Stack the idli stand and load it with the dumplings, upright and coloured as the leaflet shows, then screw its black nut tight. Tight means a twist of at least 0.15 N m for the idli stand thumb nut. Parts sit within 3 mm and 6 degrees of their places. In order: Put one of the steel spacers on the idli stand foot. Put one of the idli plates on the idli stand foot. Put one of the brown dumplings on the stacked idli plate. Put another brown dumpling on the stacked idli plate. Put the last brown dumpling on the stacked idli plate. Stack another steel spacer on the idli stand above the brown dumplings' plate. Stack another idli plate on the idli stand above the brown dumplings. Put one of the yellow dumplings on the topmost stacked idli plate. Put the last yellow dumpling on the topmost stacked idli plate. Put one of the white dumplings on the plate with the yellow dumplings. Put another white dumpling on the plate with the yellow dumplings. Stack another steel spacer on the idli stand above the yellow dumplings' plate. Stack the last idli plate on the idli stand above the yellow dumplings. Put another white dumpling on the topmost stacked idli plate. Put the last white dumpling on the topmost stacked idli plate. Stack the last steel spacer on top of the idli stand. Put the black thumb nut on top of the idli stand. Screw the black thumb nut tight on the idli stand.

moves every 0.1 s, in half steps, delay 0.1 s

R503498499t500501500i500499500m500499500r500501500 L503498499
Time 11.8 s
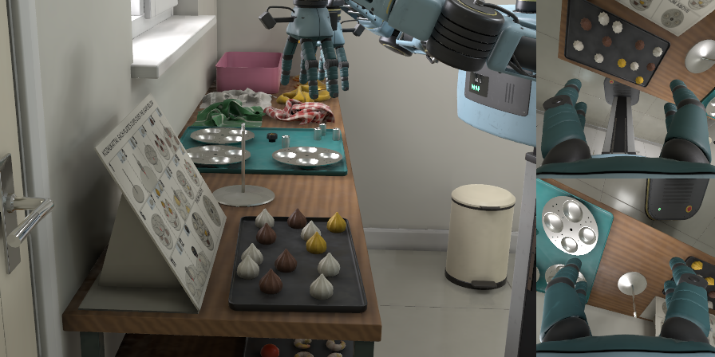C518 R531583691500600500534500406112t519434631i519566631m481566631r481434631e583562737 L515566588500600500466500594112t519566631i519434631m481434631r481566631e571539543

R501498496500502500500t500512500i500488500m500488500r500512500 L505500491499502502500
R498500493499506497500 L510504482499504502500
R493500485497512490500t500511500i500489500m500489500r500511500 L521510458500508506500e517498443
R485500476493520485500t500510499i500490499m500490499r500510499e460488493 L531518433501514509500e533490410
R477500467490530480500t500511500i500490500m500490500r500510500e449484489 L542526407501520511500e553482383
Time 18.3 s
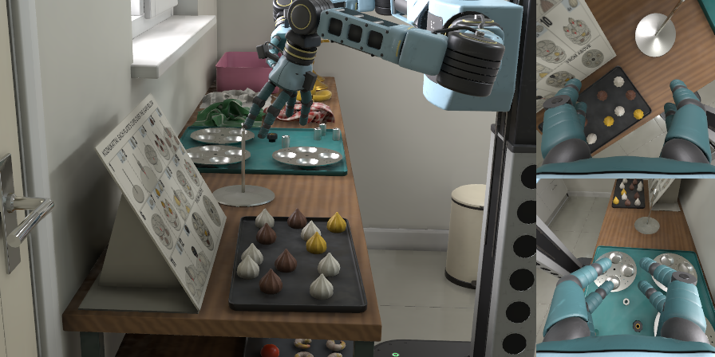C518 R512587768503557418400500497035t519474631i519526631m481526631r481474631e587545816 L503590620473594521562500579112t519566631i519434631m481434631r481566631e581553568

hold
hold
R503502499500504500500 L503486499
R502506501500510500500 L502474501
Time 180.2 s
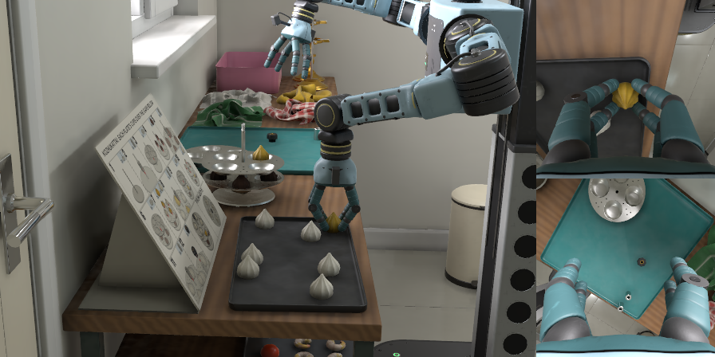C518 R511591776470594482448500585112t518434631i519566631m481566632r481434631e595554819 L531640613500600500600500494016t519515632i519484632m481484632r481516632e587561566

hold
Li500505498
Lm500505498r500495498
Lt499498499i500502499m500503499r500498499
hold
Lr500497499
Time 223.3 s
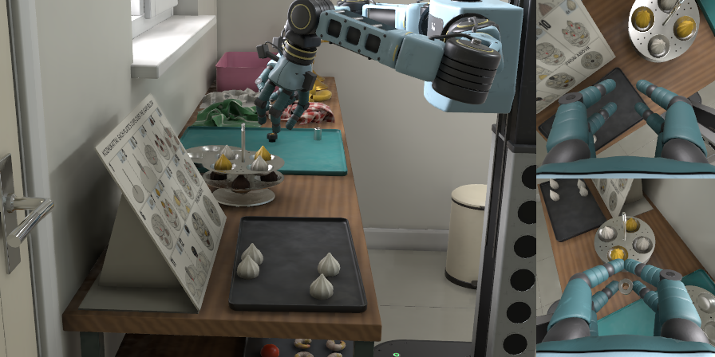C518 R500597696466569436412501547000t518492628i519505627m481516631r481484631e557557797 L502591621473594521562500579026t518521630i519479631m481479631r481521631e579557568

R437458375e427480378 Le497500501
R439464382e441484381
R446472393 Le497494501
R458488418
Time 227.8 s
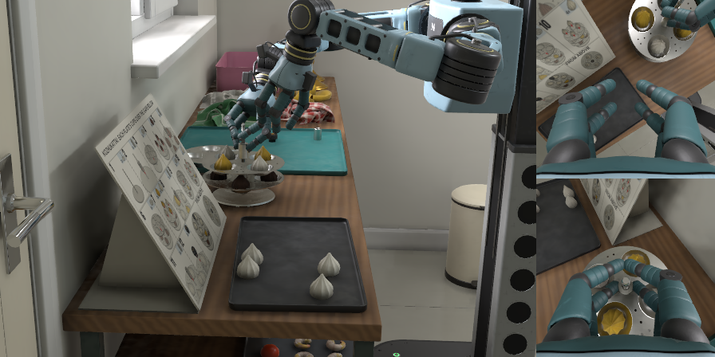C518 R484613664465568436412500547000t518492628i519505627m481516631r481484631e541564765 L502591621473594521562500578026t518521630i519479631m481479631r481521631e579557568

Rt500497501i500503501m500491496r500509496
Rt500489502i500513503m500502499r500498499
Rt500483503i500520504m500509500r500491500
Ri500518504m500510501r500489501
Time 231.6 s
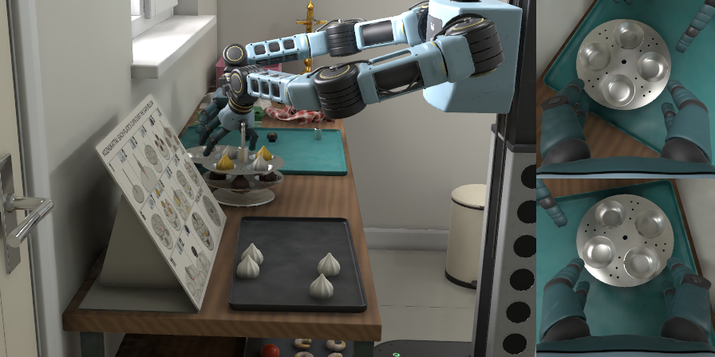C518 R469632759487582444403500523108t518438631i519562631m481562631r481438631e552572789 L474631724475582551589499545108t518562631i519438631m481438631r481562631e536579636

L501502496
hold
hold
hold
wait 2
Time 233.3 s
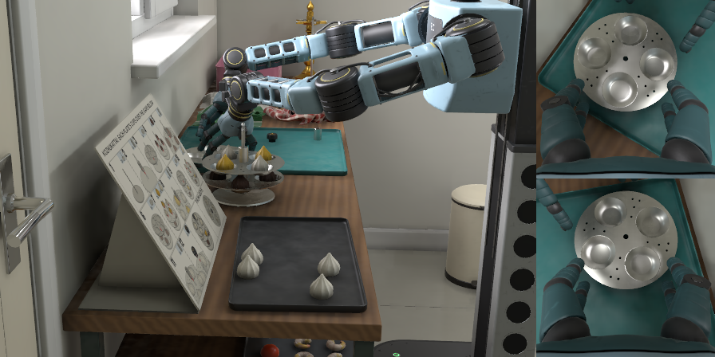C518 R469634758487582444403500523108t518438631i519562631m481562631r481438631e552573788 L473634724475582551589500545108t518562631i519438631m481438631r481562631e536580637

R503520492 L503520499
R502512488 L501510503
R499504483 L498504506
R498500480 L497502509
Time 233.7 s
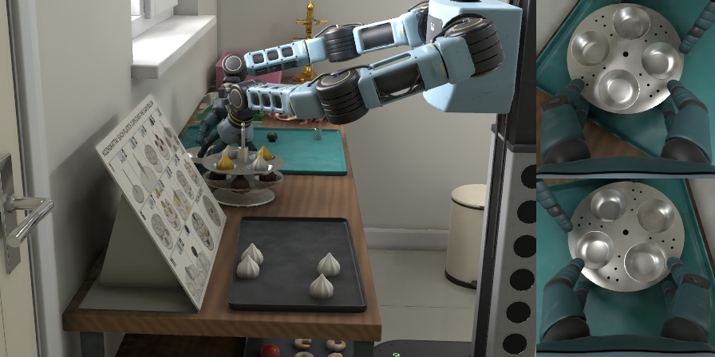C518 R469638757487582444403501523108t518438631i519562631m481562631r481438631e551575785 L473638725475582551589500545108t518562631i519438631m481438631r481562631e537582639

R498498480 L496500511
R499498483 L498498512
R501496484 L496498511
R501496485 L499496510m500502501
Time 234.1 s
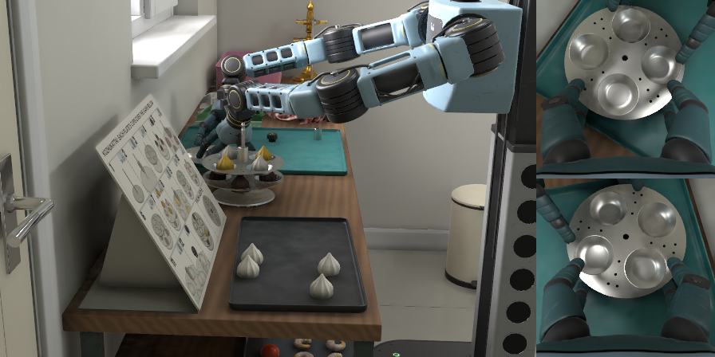C518 R469639755487582444403501523108t518438631i519562631m481563631r481438631e550575784 L472639726475582551589500545108t518562631i519438631m481436630r481562631e537582641

R502496488 L499496508m500504502
Rm500496502 Lm500506502
Rm500495502r500501501 Lr500499500
Rm500494502r500502501 Lm500508503
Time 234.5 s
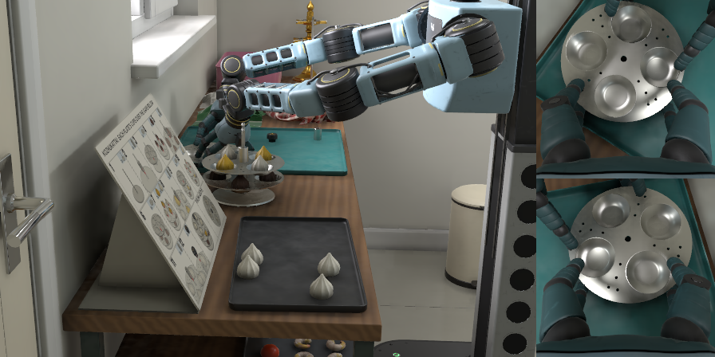C518 R468639754487582444403501523108t518438631i519562631m481566630r481437631e550575784 L471639727474582551589500545108t518562631i519438631m481433629r481563631e537581644

Rm500493502 Lm500509503
Rm500492503 Lm500510503
Rm500492503 Lm500510503
R505496491m500491503r500503501 L506494502m500511503r500498500
R505484491 L506482502m500511503
R505468491m500490503 L506466502m500512503
R504438493r500504501e502468518 L504436501r500497501
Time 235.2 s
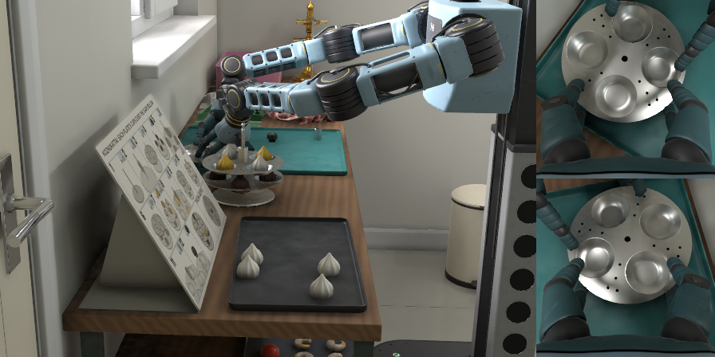C518 R468638754487582444403501524108t518438631i519562631m481565630r481437631e550575784 L471639727474582551589500545108t518562631i519438631m481435630r481563630e537581643

R504410493m500490503 L504408501m500512503
R505388491m500490503 L504388501
R507376485500500500500m500490502 L505376498m500511503
R508372477m500489502r500505501 L506372487
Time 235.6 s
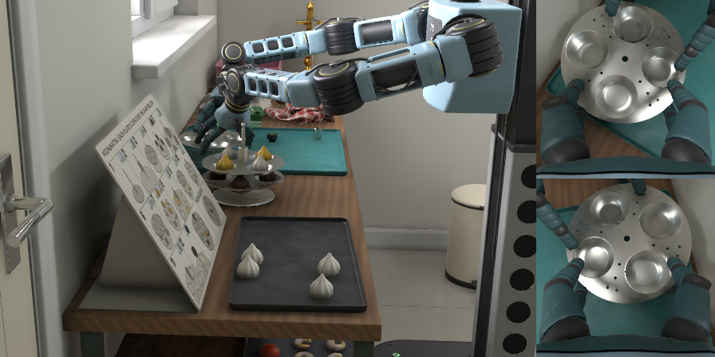C518 R468627754487582444403500524108t518438631i519562631m481564631r481437631e552569789 L471628727474582551589500546108t518562631i519438631m481438631r481563630e535577640

R512374466500502500500 L510372476500506500500r500497502
R518380447500502500500 L514380458500508500500
R524390430500504500500e508452513 L516390440500510500500m500508503r500496502
R531406409498506499500r500504502 L521406419502512501500
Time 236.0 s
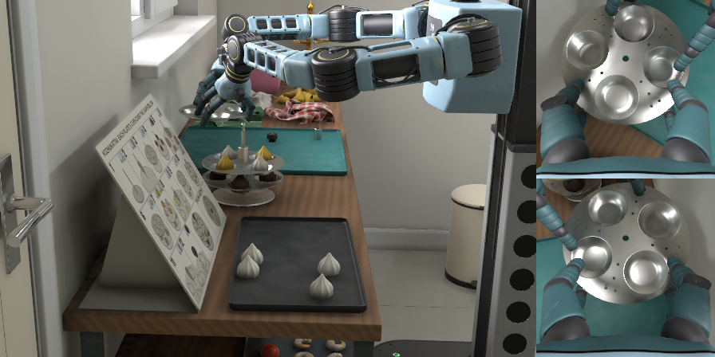C518 R469611752486582445403500525108t518438631i519562631m481561631r481438631e553562793 L472611725474582551589500545108t518562631i519438631m481439631r481563631e533569635

R536424394498510499500i500499500m500491503 L525422403502514501500
R539446380498510499500m500492503 L527444391500516500500t501500500
R541464373500512500500 L527462383500516500500m500508502r500497500
R543478369498512499500 L529478379500516500500
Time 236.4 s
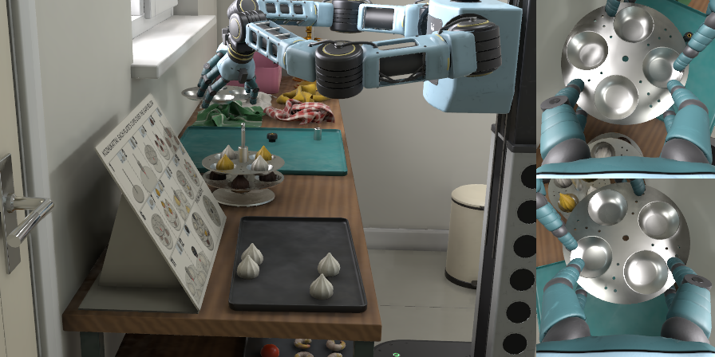C518 R474596737482582446405500531108t518438631i519562631m481561631r481437631e555556795 L475596710477581553592500540108t518562631i519438631m481439632r481562632e534565621

R544488365498512499500r500505501 L529488377500518500500r500498500
R545492363498512499500e477484469 L530494375499518497500
R544494365499512502500e474480464 L530496375499518497500
R544496365499512502500i500499501e471478456 L530498375499518497500t499500500m500507502
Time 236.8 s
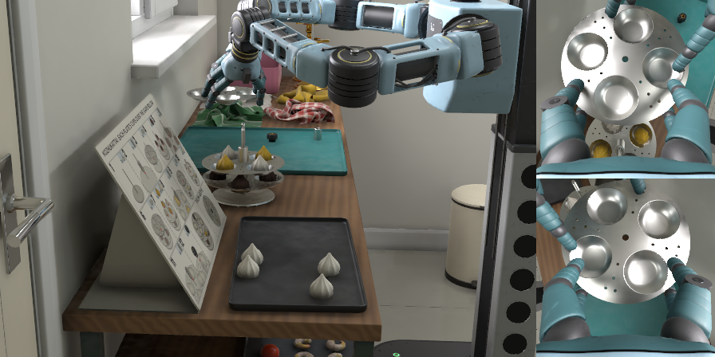C518 R480594718479582447408500538108t518438631i519562631m481562631r481438631e553554793 L479593691481581555595500533109t519562631i519438631m481439632r481561631e539566605

R544498365497512501500e466480446 L529500377500518500500t499499500i500501500
R544498365498512499500m500492502 L529500377500518500500r500499501
R543500367498512499500 L529502379500518500500r500499500
R543508375498510499500 L528510387498516499500
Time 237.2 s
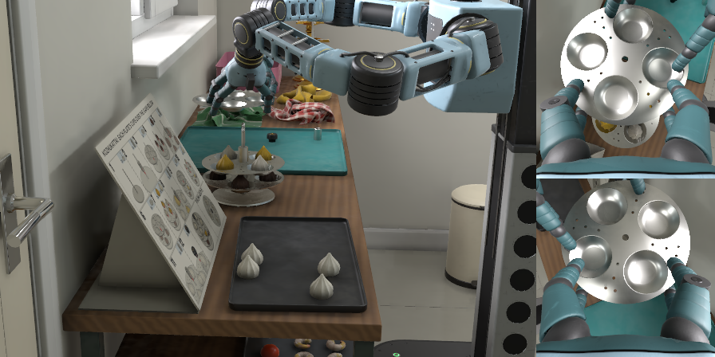C518 R486594698475582449411500545108t518438631i519562631m481562631r481439631e549550786 L483593672485581556597500525108t519562631i519438631m481438631r481561631e547567591

R539520386497510501500 L526522399498514499500r500499500
R529528415r500503501 L521530427498512499500m500507501r500500501
R521532446499504502500m500492502 L515534456r500500501
R512524472 L510526482
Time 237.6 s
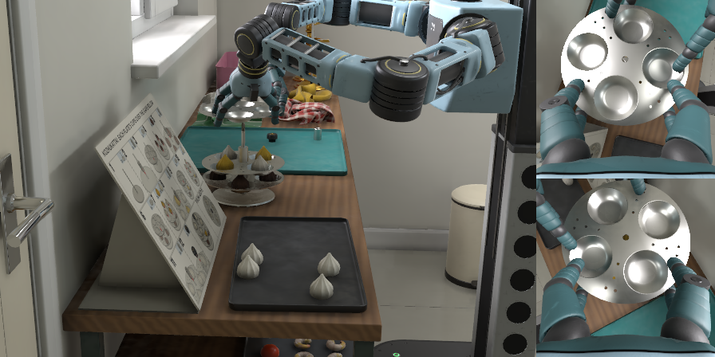C518 R491596681471582451414500551108t518438631i519562631m481562631r481439631e544549776 L487596655489581557598500519108t518562631i519438631m481438631r481562631e556567582

Lr500499500
Lm500507502
R504500495
Rm500493502r500502501
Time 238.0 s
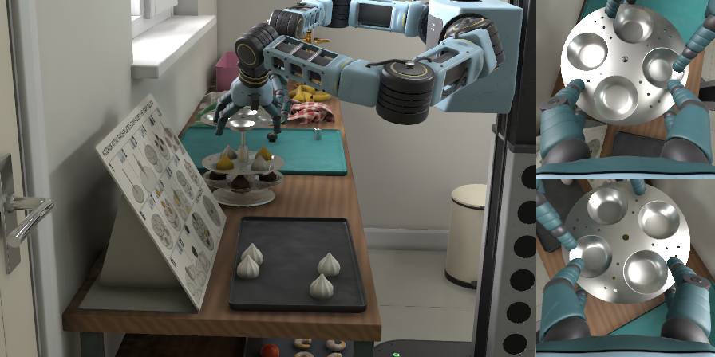C518 R492599678470582451415500552108t518438631i519562631m481562631r481439631e543550773 L488599652490582557599500517108t518562631i519438631m481438631r481562631e558568581

hold
Ri500498500 L504500506
Lm500506502
hold
Lm500506503
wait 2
R504504501i500499500e500500500 L505504510m500507502
R503508503 L506510513t500499501
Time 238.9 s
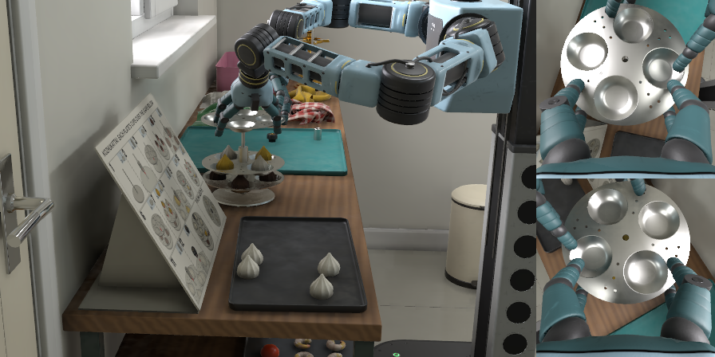C518 R493600678470582451414500552108t518438631i519562631m481562631r481438631e543550773 L488599651490582557599500517108t518562631i519438631m481438631r481562631e558568581

R503508503 L506510513
hold
R502506501 L505506510
R503508499 L504510508
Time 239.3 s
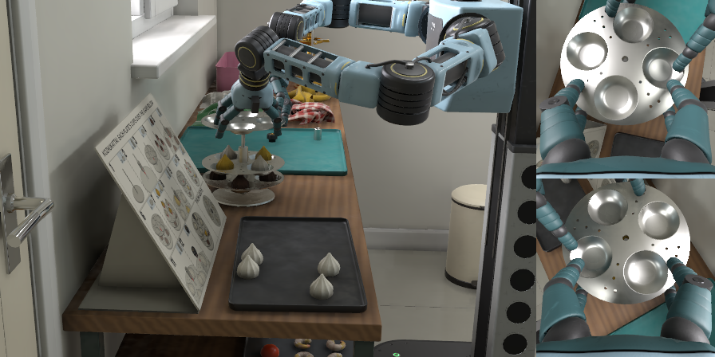C518 R493601678470582451414500552107t518438631i519562631m481562631r481438631e543550774 L488601652491582557599500517108t518562631i519438631m481438631r481562631e558568581

R503512499 L504514508
R503512497i500500501 L504514508t501499500r500500499
R503510497m500494502 Lm500507501
L506506506
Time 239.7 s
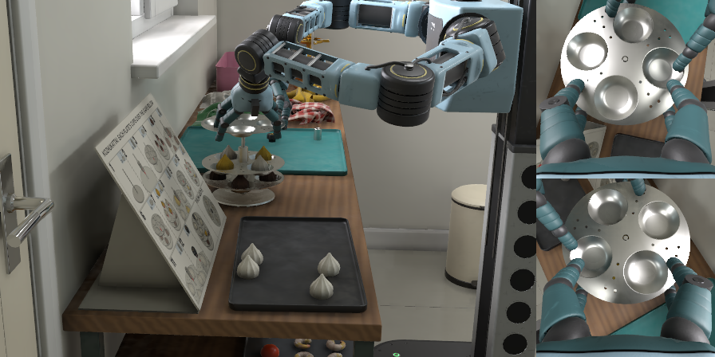C518 R493602679470582451414500552107t518438631i519562631m481562631r481438631e543551774 L488602652491582557599500517108t518562632i519438631m481438631r481562631e558569581

Lt500500499
Rr500502500 Li500500501r500500501
Rm500493502
Lt499500500
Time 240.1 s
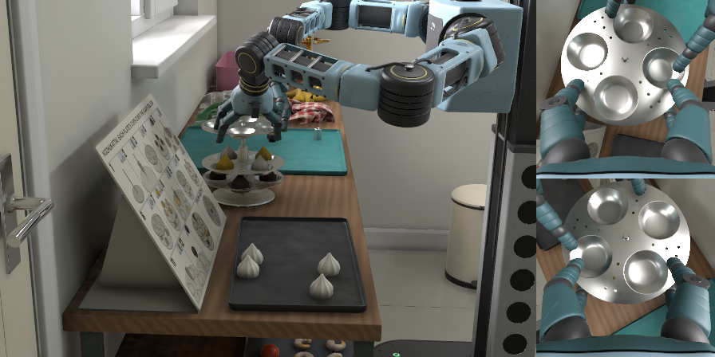C518 R493604679471582451414500552108t518438631i519562631m481562631r481438631e543551774 L488603652490582557598500517108t519562631i519438631m481438631r481562631e558569581

hold
Li500501500m500506502
Lr500499500
Rm500492502r500501501
L504500508
R503502499 L504506508i500501500m500506502
R503510499i500500499 L504512508t499500501
R503524499 L504524506
R503534497m500493501 L506534506r500499501
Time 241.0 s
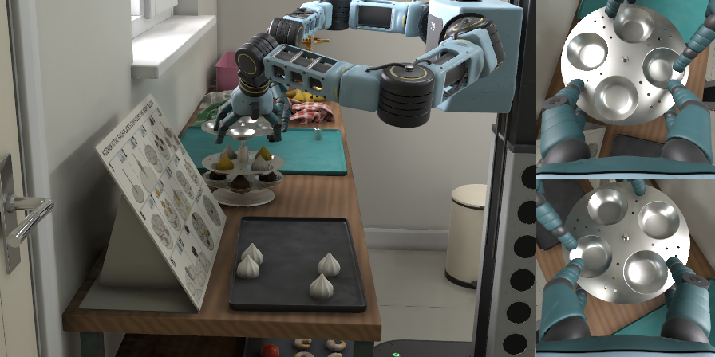C518 R493604679470582451414500552108t518438631i519562632m481562631r481438631e543552774 L488604652490582557598500517108t519562631i519438631m481438631r481562631e558569581

R503534497 L506536506i500501500
R503528499t500498500i500502500m500496502r500500501 L506530506t500502500i500499500m500504502r500500501
R503522499i500503500 L505524504m500503502r500501500
R504518501t500496499i500505500m500499502r500498500 L506520502t500505499i500496500m500501502r500503500
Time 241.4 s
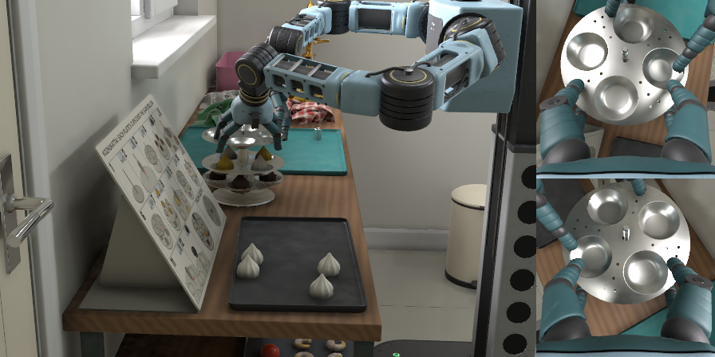C518 R493609679471582451414500552108t518438631i519562631m481562631r481437631e543554774 L488609652491582557599499517109t518562632i519437631m481438631r481563631e558571581

R506516502t500498500m500499502r500498500e501502498 L504516499r500503500
R507512504t500498500i500502501m500499502r500497500 L504514499t500502500i500497500m500502502
R505510504500498500500m500499501 L504510499i500498500m500502502r500501500
R505508504i500499500m500499501r500499500 L504508499
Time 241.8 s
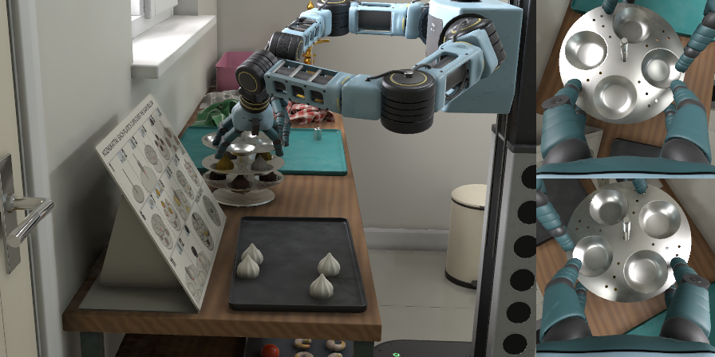C518 R493612679470582451414500552112t518434631i519567631m481564632r481434631e543555774 L488612652491582557599500517112t518567631i519434631m481435632r481566631e559572581

R503508503i500499500 L504508501
R503508503m500500501 L504508501m500502501
Rm500499500 L504506501m500501500
R503506503m500500499 L502506501i500501501
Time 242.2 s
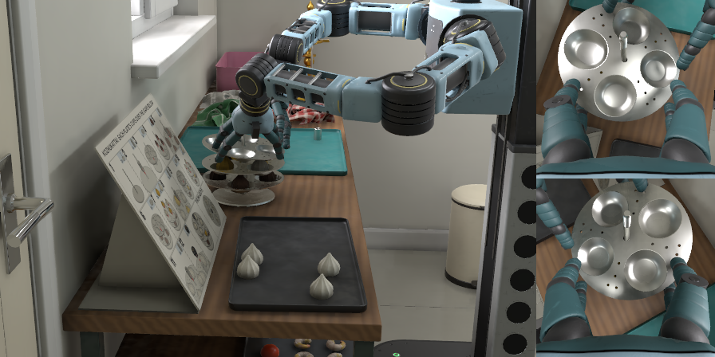C518 R493614679471582451414500551112t518434631i519567631m481564632r481433631e543555774 L488614652491582557599500516112t518567631i519433631m481435633r481566631e559573581

R506504506r500501500 L503504497
R509502511m500501499 L503500491m500500499
R513494519 L506494481i500501500
R515484524 L506484475m500499499
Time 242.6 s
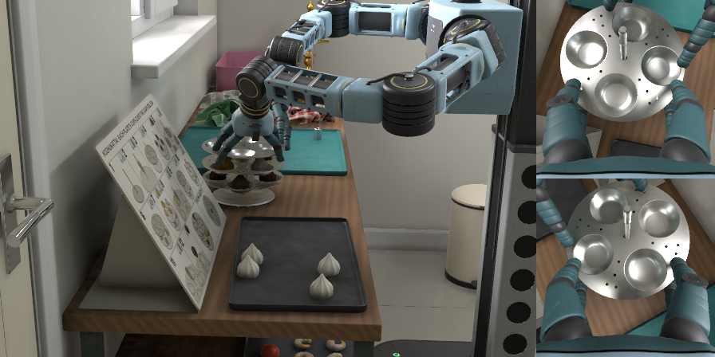C518 R494615680471582451414500551112t518434631i519566631m481565632r481434631e543556775 L488615651491582557599500516112t518567631i519433632m481436632r481566631e559573581

R517464525m500501500 L506466475m500498499
R516450522 L506450477
R511456517 L505454485
R508472509
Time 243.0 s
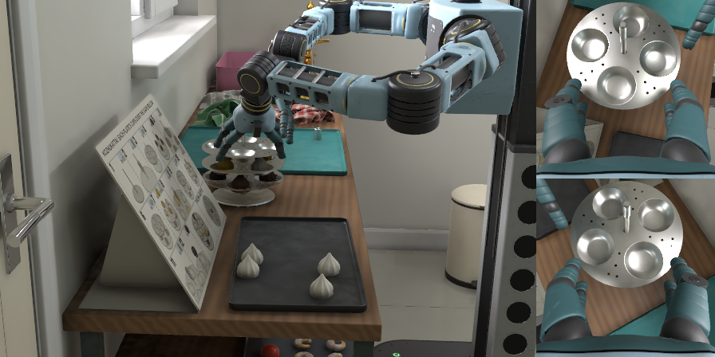C518 R495612683471582451414500551112t518434631i519566631m481566631r481434631e545554779 L489612648491582557599500516112t518567631i519434631m481435631r481566631e561571579

L503486499
hold
hold
hold
